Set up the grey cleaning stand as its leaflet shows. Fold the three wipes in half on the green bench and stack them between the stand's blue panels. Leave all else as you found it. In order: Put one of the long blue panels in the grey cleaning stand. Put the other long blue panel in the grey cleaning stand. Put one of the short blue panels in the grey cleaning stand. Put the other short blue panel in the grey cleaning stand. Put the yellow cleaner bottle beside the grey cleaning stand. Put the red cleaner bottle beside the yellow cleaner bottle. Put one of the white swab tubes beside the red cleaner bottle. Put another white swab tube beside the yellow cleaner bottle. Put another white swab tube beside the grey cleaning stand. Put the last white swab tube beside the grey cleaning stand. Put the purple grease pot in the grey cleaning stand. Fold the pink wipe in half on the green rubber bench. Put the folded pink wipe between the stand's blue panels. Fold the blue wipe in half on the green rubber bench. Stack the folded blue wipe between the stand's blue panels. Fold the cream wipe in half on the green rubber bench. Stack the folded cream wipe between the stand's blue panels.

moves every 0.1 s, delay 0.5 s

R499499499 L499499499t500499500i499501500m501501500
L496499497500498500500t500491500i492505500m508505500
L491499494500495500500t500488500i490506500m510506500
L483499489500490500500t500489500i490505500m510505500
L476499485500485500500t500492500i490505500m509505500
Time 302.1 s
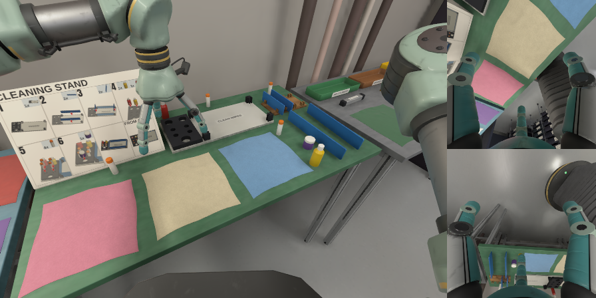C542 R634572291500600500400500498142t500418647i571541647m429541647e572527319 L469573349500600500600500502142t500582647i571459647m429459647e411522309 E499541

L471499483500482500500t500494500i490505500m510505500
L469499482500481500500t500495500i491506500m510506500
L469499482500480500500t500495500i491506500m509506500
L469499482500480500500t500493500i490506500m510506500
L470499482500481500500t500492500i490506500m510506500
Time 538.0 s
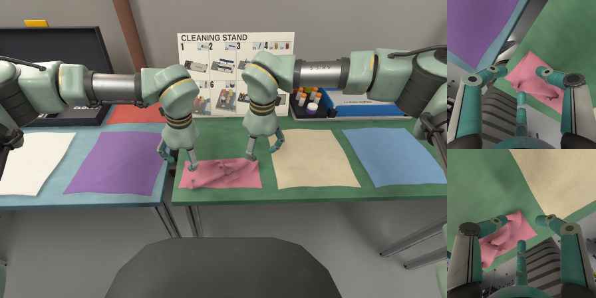C549 R528615350510599499547494412055t500464647i530518647m469518647e583543320 L472616346491600502543502590055t500536646i531482646m469482646e414545318 E500548

R500499499
hold
hold
hold
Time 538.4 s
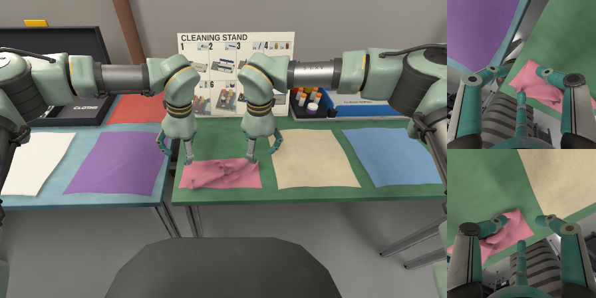C549 R527616350512599496551491415055t500464647i530518647m469518647e582542320 L470616349488599496548509587055t500536646i531482646m469482646e416544319 E500548

R501501498500504500500t500505500i496498500m504498500 L500502499t500496500i497502500m503502500
R501504498501507500500i496497500 L500506500500499500500i496502500m504502500
R502509497501512500500t500502500i499499500m501499500 L501511501500497500500t500496500
R502512497500516500500t500505498i494496498m506496498 L501513502500496500500t500499500m501501500
R502513497500518500500t500502500i499499500m502499500 L501515501500496500500t500494499i492505498m508504498
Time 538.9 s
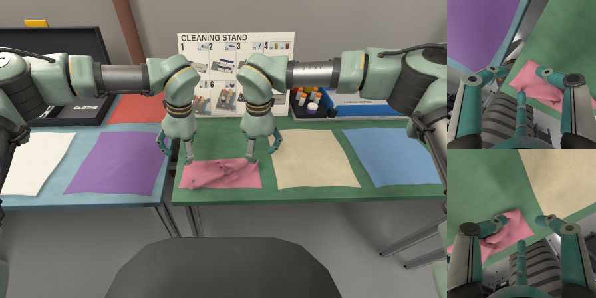C549 R528616350512599496551491415055t500464647i530518647m469518647e582542320 L470616349488599497548509587055t500536646i531482646m469482646e416544319 E500548

R502513497500519500500t500505499i494497499m505497499 L501515501500496500500t500498500i498502500m502501500
R501512497500519500500t500508498i490495497m509495497 L501513500500497500500t500492498i491506497m510505497
R501512497500518500500t500499501i501501501m499501501 L500512499500497500500t500501501i503498501m498499501
R501512498500514500500t500496501 L500511499t500502501
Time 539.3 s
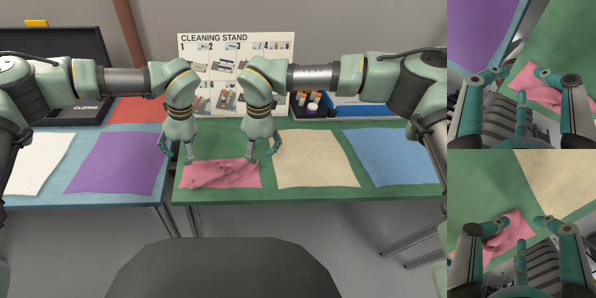C549 R528619349512599495540491409046t500469646i527515646m473516646e582545320 L470620350488599496546509589047t500532646i527484646m473484646e416547320 E500548

R501513498501508500500 L500511499
R500512499 L500510499
R500511499500501500500 L500508499
R500508499 L500506499
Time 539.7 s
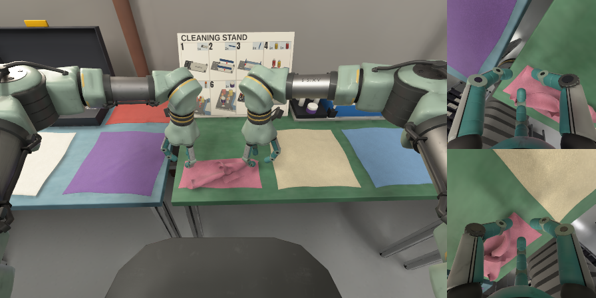C549 R528624349510599493518491402031t500476645i520512645m480512645e583550320 L471625350488599495542509590033t500526645i521488645m479488645e417551320 E500548

R500506499 L500504499
R500503499 L500503498
R500502499
L500501498
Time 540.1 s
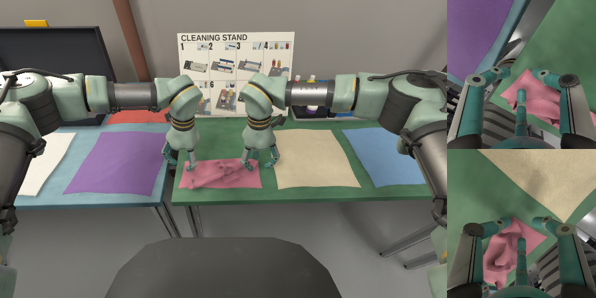C549 R528629348510599492510491401043t500470646i525515647m475515647e583554320 L471629350488599495541509591043t500530647i526485646m475485646e417553320 E500548

Rm499500500 Lt500501500
hold
Rt500499501 Lm499499500
Lm499499501
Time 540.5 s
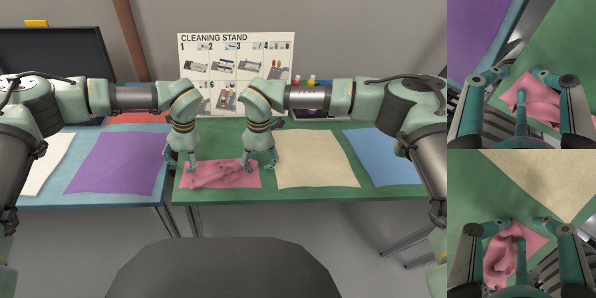C549 R528630349510599492510491401043t500470646i525515647m475515647e583555320 L471630350488599496541509591043t500529646i526485646m475485646e417554320 E500548

Lt500501501
Lm498499501
Rt500503500i496497499m503497500 Lt500497501i497502501m502502501
Rt500505500i495497499m504497500 L501502498t500496500i496502500m504502500
R499502499i495497500m504497500 Lt500495500i496502500m504503500
Rt500505500i496498500m504497500 L502503498t500494500i495503500m505503500
R498503498t500505500i496498500m504497500 L502503498t500495500i495503500m505503500
R498503498t500505500i495497500m504497500 Lt500494500i495503500m504503500
R497503498t500506500m504497500 L501504498t500494500i495503500m504504500
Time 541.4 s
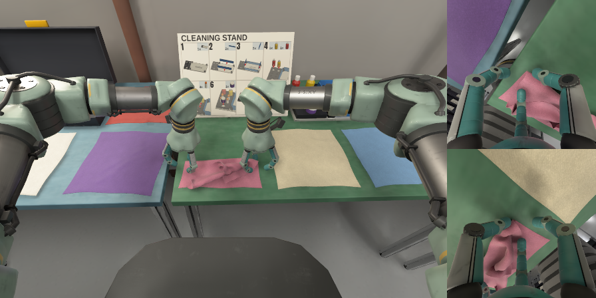C549 R528630349509599492510491401040t500471647i524514647m476514647e583555321 L471630350489599496541509591041t500529647i525486647m475485647e417554320 E500548

Rt500506500i496497500m504497500 L501504498t500494500i495503500m504504500
R497503497t500506500i495497500m504497500 L501504498t500494500i495503500m504504500
R498503497t500506500m504497500 L501504497t500493500i495503500m504504500
R498503498t500506500i495497500m505497500 L501504497t500493500i495503500m504504500
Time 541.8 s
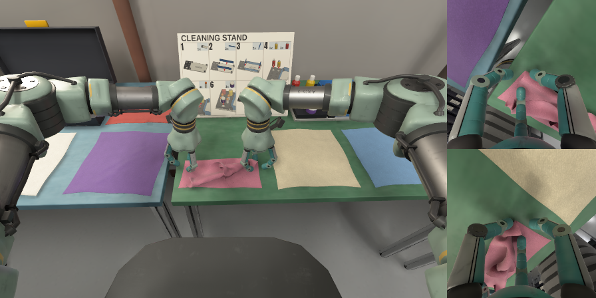C549 R528630349509599493510492401030t500476647i519511647m480512647e582555321 L471630351489599496541508591030t500523647i519489647m480487647e418554321 E500548

R498503498t500506500i495497500 L502504496t500493499i495503500m505504500
Rt500507499i495497500m505497500 Lt500492499i495503500m505504500
R498504497t500507499i495497500m505497500 L501504497t500493499i495503499m505504499
R498503497t500507499i495497499m504496499 L501504498t500493499i494503499m504504500
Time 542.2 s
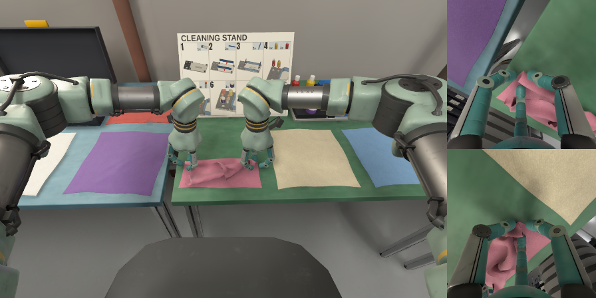C549 R527630350509599493510492401018t500482647i513507647m485509647e582555321 L472630351489599496541508591018t500518648i513492647m485490647e418554321 E500548

R499503498t500506499i494497499m500499499 Lt500492499i494504499m505504500
R499503498t500502499i493496498 Lt500498499m501502500
Rt500505497i493496496m505496497 Lt500492496i492505495m506505496
Rt500511494i486492490m513491493 Lt500485492i483510489m515510490
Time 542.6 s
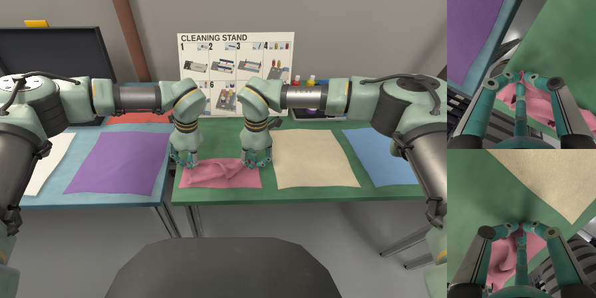C549 R527630350509599493510492401008t500487647i508505647m489507647e581555321 L473630351489599496541508591007t500513648i509495647m490493647e419554321 E500548

Rt500516491i479488484m520488487 Lt500479489i477514483m522514485
Rt500516491i477488483m521488486 Lt500478488i475515482m523514484
R500502499m520488487 L500504496
hold
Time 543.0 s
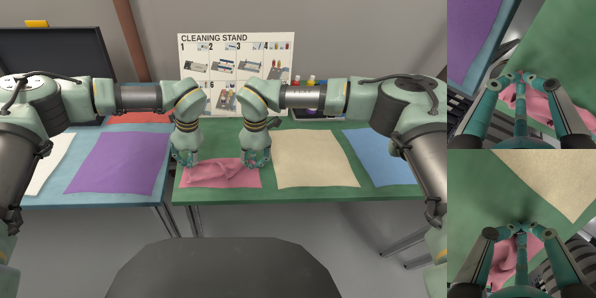C549 R526631350510599492510491401004t500490647i507504648m490506646e580555321 L473630351489599496541508591005t500511648i508495649m491494648e419554321 E500548

hold
R500500499 L500503496
R500499499 L500501496
R500496499 L500498496
R500492498501499500500i478489484 L500494496
R500488498501496501500 L499490497500501500500
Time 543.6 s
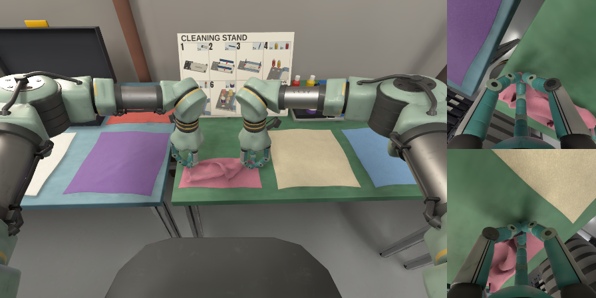C549 R526631350510599492510491401000t500492646i507502647m492505646e580555321 L473630351489599496541508591003t500510648i507495648m492494647e420554321 E500548

R500486498502492501500 L499486498501502499500
R501484498502489502500 L499484498502503498500
R501483499502487502500 L499483498502504498500
R502482499502486502500 L499482498502504497500
R501482500502486502500 L499481499502504498500
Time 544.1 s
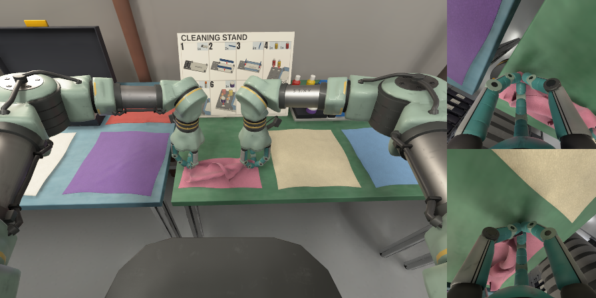C549 R526629349510599493512491401000t500492646i507502647m492505646e581554321 L473629350488599495541509591003t500510648i507495648m492494647e419553321 E500548

R502483500502488501500 L498483499501503498500
R501486499502491501500 L498486499501502499500
L499492498
R500496499
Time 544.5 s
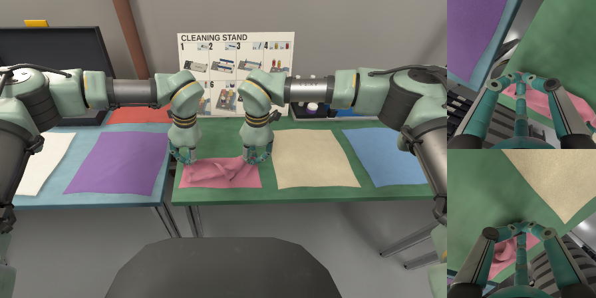C549 R526623350508600497529495404000t500492646i507501647m491505646e583550320 L473623350491600499546505589003t500510648i507495648m492494647e417550320 E500548

hold
hold
hold
hold
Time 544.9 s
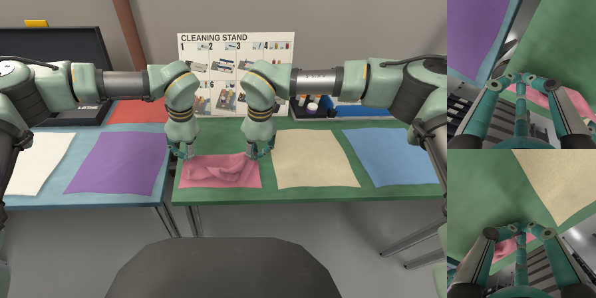C549 R527619350507600500538497408000t500492646i507501647m491505646e585546319 L472619350493600500548504587003t500510648i507495648m492494647e415547319 E500548

hold
hold
hold
R500498498 L500498499
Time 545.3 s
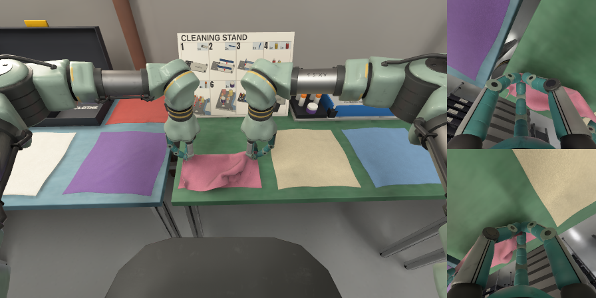C549 R527619350507600500538497408000t500492646i507501647m491505646e585546319 L472619350493600500548504588003t500510648i507495648m492494647e415547319 E500548

R500495497500499500500 L500494498500500499500
R500490496500498501500 L500490496
R500484495500497501500 L500483494500500498500
R501479493500497502500 L500479492
R501476493500497502500 L499476491500500498500
R501475492500496502500 L499476491
R500475492500496502500 L500476491500500498500
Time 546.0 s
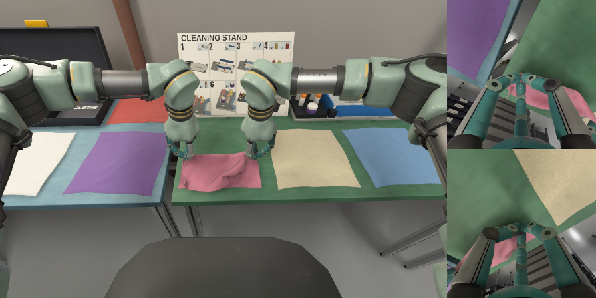C549 R527618349507600499539497408000t500492646i507501647m491505646e585545319 L472618350493600500548504588003t500510648i507495648m492494647e414546319 E500548

R500476492500496502500 L500475492
R501476493500496502500 L500475492500500498500
R501475493500497502500 L499476492500500498500
R501475492500497502500 L500476491500500498500
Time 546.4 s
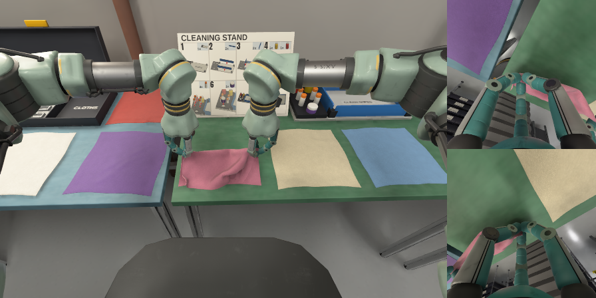C549 R527611348505600500543498410000t500492646i506501647m491505646e587541318 L472611348495600500548502588003t500510648i507495648m492494647e412542317 E500548

R500476492500497502500 L500476491500500498500
R500480493500497501500 L500479492
R500484495500497501500 L500484494500500499500
R500491496
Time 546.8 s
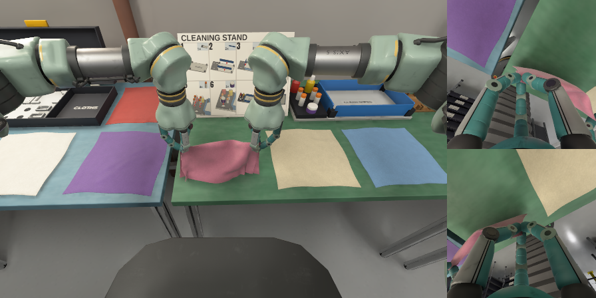C549 R527603345502600500547499412000t500492646i506501647m491505646e590536316 L472603345497600500548501587003t500510648i507495648m492494647e410537316 E500548

hold
hold
L500499499
hold
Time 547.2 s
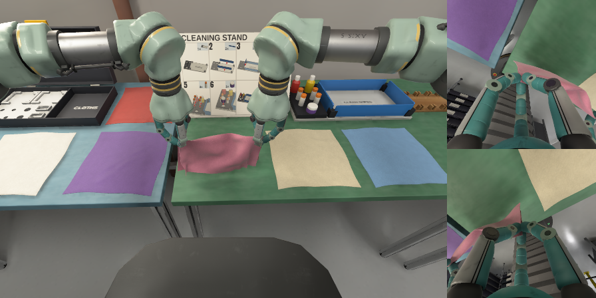C549 R527595343500600500550500414000t500492646i506501647m491505646e591532315 L472595342499600500548500587003t500510648i507495648m492494647e408534314 E500548

hold
hold
hold
hold
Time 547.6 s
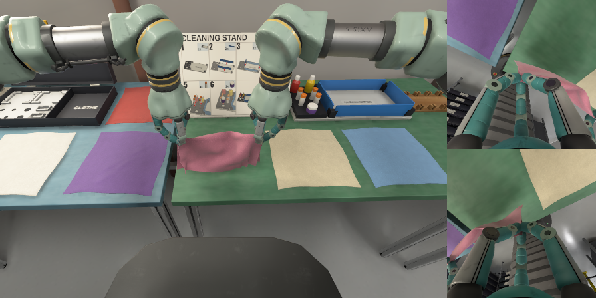C549 R527594343500600500551500414000t500492646i506501647m491505646e591531314 L472594342500600500548500587003t500510648i507495648m492494647e408533314 E500548

hold
hold
hold
hold
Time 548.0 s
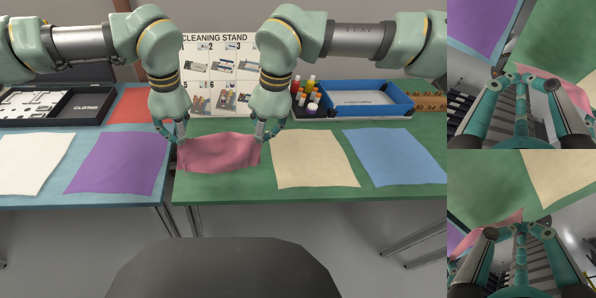C549 R527594343500600500551500414000t500492646i506501647m491505646e591531314 L472594342500600500548500587003t500510648i507495648m492494647e408533314 E500548

hold
hold
hold
hold
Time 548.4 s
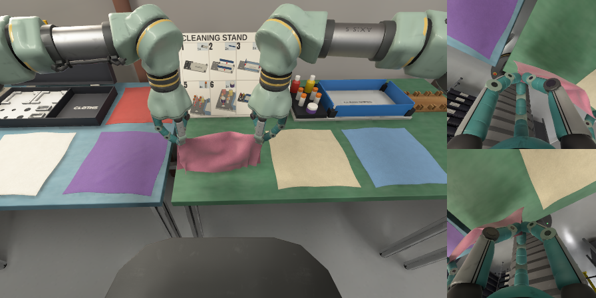C549 R527594343500600500551500414000t500492646i506501647m491505646e591531314 L472594342500600500548500587003t500510648i507495648m492494647e408533314 E500548

R501503500 L500503499
R502509501 L499509500
R503517503 L498517503
R503521506 L497522506
R502523508 L498523508
R502522511 L499522510
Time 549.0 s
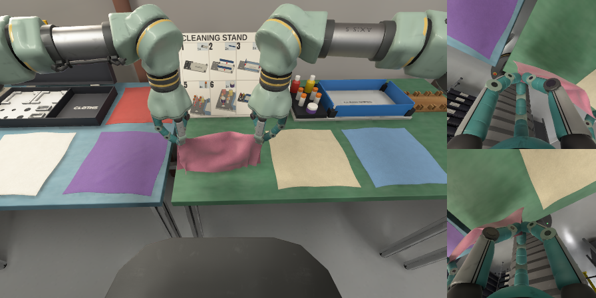C549 R527594343500600500552500414000t500492646i506501647m491505646e591531314 L472594342500600500548500587003t500510648i507495648m492494647e408533314 E500548

R501520513 L500520513
R500518516 L500518517
R499517519 L499517519
R499517521501500500500 L499516521
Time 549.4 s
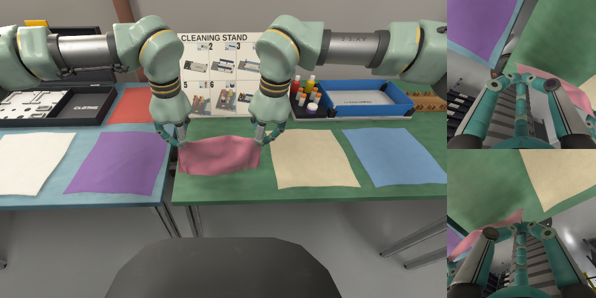C549 R528600345500600500551500414000t500492646i506501647m491505646e592536315 L472600344500600500548500587003t500510648i507495648m492494647e408538315 E500548

R500517521 L499517521
R500517521 L500517520
R500517521 L500518520
R499517520 L500517520
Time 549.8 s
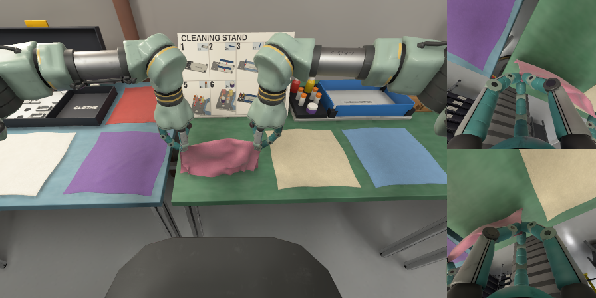C549 R528608350500600500551500414000t500492646i506501647m491505646e589541317 L471608349500600500548500588003t500510648i507495648m492494647e410542317 E500548

R500517519 L499517520
R499516519 L500516519
R500515517 L500515517
R500513516 L500514515
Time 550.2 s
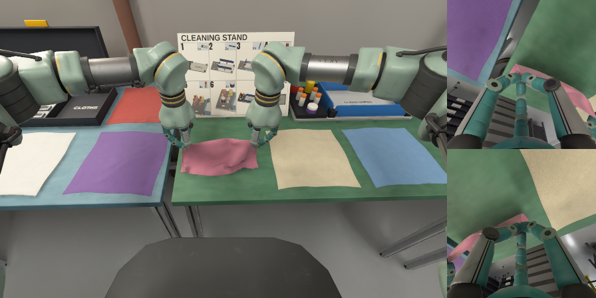C549 R528614358500600500551500414000t500492646i506501647m491505646e585545319 L471614357500600500548501587003t500510648i507495648m492494647e414546318 E500548

R500512514 L500512514
R500511513 L499511513
R499510511 L500509511
R500509510 L500508510501500500500
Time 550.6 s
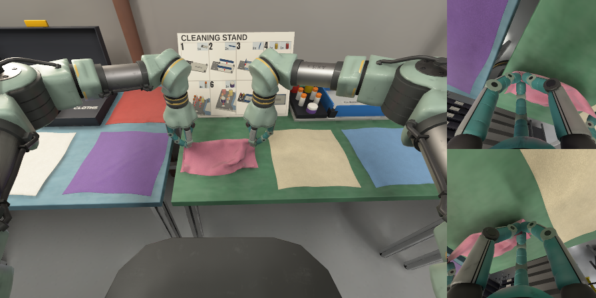C549 R528621365500600500551500414000t500492646i506501647m491505646e581549321 L471621364500600500548501587003t500510648i507495648m492494647e418551320 E500548

R500506507 L500506507
R500503505 L500504505
R500501502 L500501502
hold
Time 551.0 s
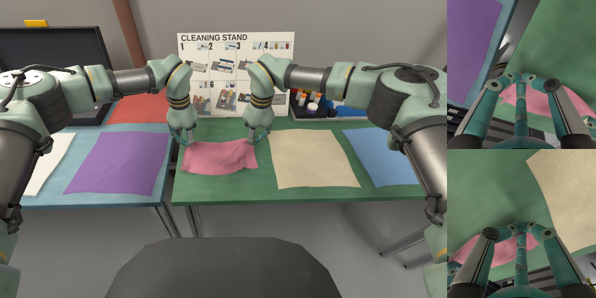C549 R528625371500600500551500414000t500492646i506501647m491505646e577552322 L471626370500600500548500587003t500510648i507495648m492494647e422554321 E500548

hold
hold
hold
hold
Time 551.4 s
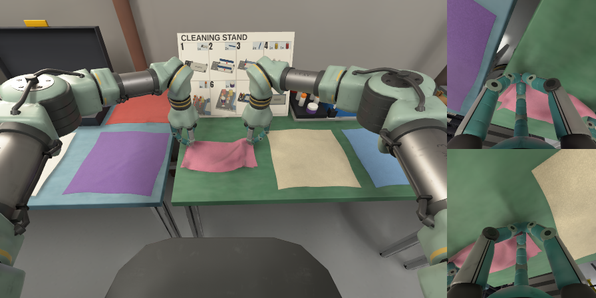C549 R528628374500600500551500414000t500492646i506501647m491505646e575554322 L471628373500600500549500587003t500510648i507495648m492494647e424555322 E500548

R500499500t500511493i483492487m516491489 L500499501t500484491i480512486m518511488
R500498502t500497498i498501495m502499496 L500498502t500499496i496503494m503503495
R500498504t500482500i514511499m487507500 L500498504t500515499i513493498m487493499
R500498504t500480501i519514501m483510501 L500498503t500519499i519490499m482490500
R500498504t500481502i520514503m482511503 L500498504t500519500i521488501m481489502
R500498503t500491501i511507502m491506502 L500498503t500509500i511494501m490494501
R500498503t500497500i504502500 L500498504t500502500i504498500m497498500
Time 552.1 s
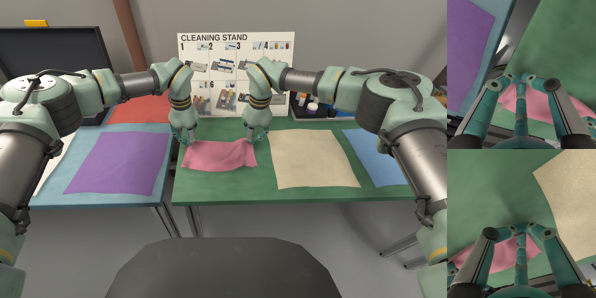C549 R528628374500600500551500414000t500492646i507501646m491505645e574554323 L471628374500600500549500587003t500510648i507495648m492494647e424555322 E500548

R500498503 L500498504
R500498503 L500498504
R500498504 L500498503
R500498504 L500498503
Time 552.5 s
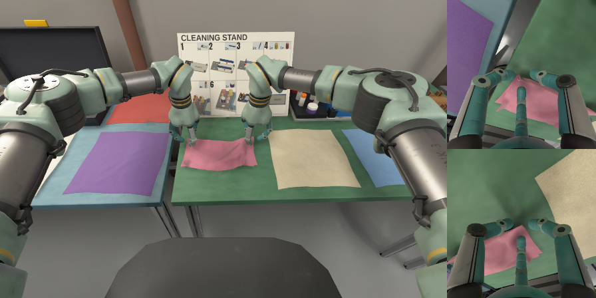C549 R528628376500600500551500414041t500471646i524514647m475514646e572554323 L471628375500600500549500587042t500530646i525486647m475485646e426555322 E500548

R500498503 L500498503
R500498501
R500497500 L500497500
R500494499500500499500 L500494498499500501500
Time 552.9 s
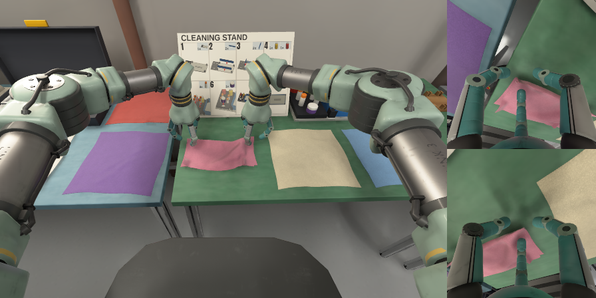C549 R528628378500600500551500414044t500470646i526515646m474515647e571554323 L471628377500600500549500587044t500530647i526485647m474485646e427555323 E500548

R500491498499500497500 L500491498499500502500
R500486497499500496500 L501486497499500504500
R500483496499500494500 L501483497499500506500
R500480496499500494500 L501481497498500507500
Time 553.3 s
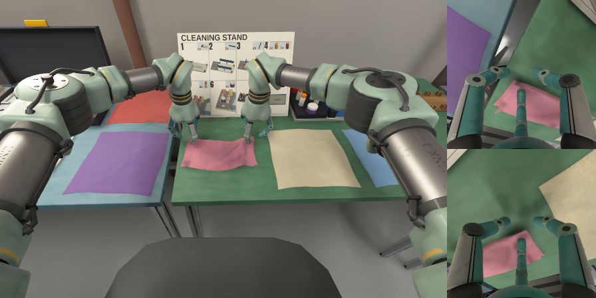C549 R527628379500600500551500414044t500470646i526515646m474516647e569555323 L471628379500600500549500587044t500530647i526485647m474485646e429555323 E500548

R500481496498500493500 L501480497498500506500
R500483497498500495500 L501484496498500505500
R499487497499500496500 L500486497499500504500
hold
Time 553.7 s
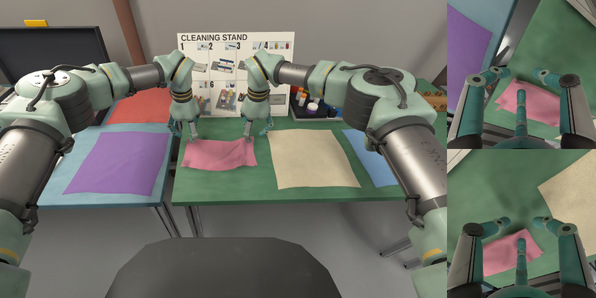C549 R527625379503600499551498414044t500470646i526515646m474516647e567551324 L471625378497600499548502587044t500530647i526485647m474485646e431552323 E500548

hold
R501499498500500499500
hold
hold
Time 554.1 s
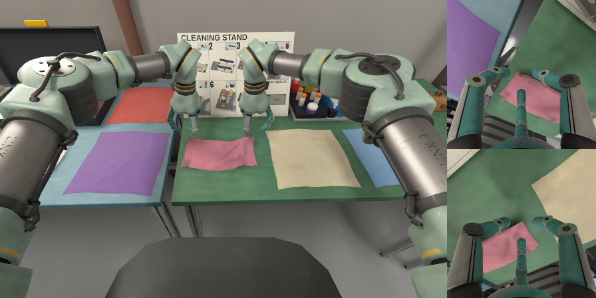C549 R527619379510599497551492414044t500470646i526515646m474516647e563547324 L471619378490599497548508587044t500530647i526485647m474485646e435548324 E500548

R500498498
L500498498
hold
hold
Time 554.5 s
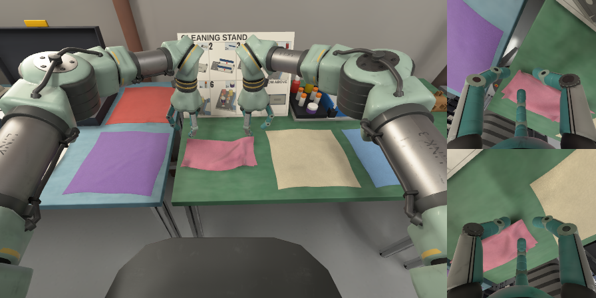C549 R528618379512599497551491414044t500470646i526515646m474516647e562546324 L471618378488599496548509587044t500530647i526485647m474485646e435547324 E500548

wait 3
R501499498
hold
hold
R498500491500500501500 L501500491
R496501484501500501500 L501502482501500499500
R493503476502500502500 L502504471503500498500
R492504471503500502500 L501505465504500497500
R491505469503500502500 L501507465504500497500
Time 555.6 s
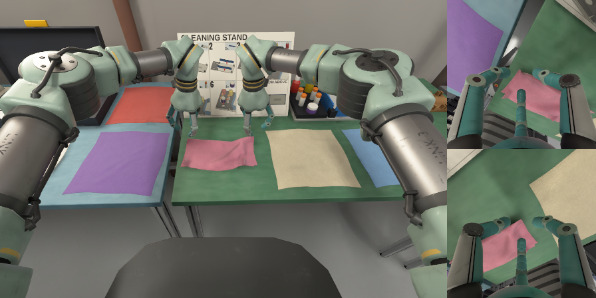C549 R528617378512599497551491414044t500470646i526515646m474516647e562546324 L471617378488599496548509587044t500530647i526485647m474485646e435547324 E500548

R492505471503500502500 L501508468503500497500
R495506475503500503500 L501509475503500498500
R497507479 L500510480
R499508483502500502500 L499511484
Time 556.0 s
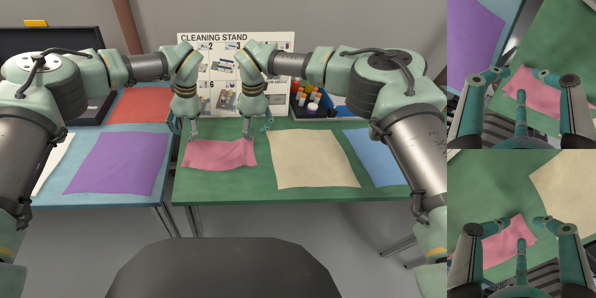C549 R525619372511599499551494414044t500470646i526515646m474516647e569546323 L472619370490599499548505587044t500530647i526485647m474485646e427547322 E500548

R499508486 L497511486
R500509488 L495510490
R500509489 L494507494
R501510492 L492506496
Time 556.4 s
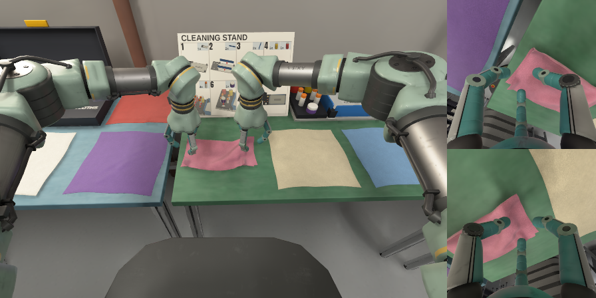C549 R523621363508600503551499414044t500470646i526515646m474516647e576547322 L472623361493600504548500588044t500530647i526485647m474485646e419549320 E500548

R501509495 L490504497
R503508497 L490504498
R504506498 L491503498
R505505498 L492503498
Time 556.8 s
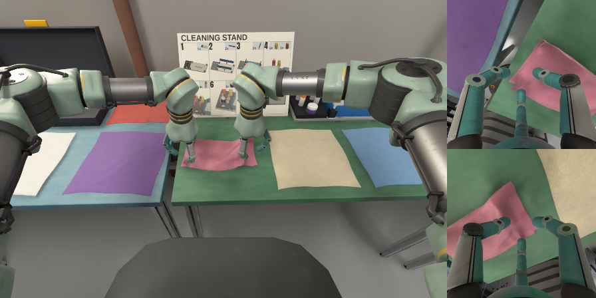C549 R523625359507600504551500414044t500470646i526515646m474516647e578549322 L470627357493600503548501588044t500530647i526485647m474485646e416551320 E500548

R504504499 L494503498
R503503499 L496502499
R502501499 L498501499
R502500499
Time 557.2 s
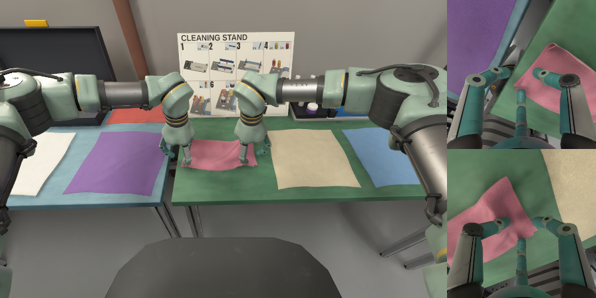C549 R524628358507600504551500414044t500470646i526515646m474516647e579551321 L467629357493600503548501588044t500530647i526485647m474485646e413552319 E500548

L499499499
Rm501500499
hold
hold
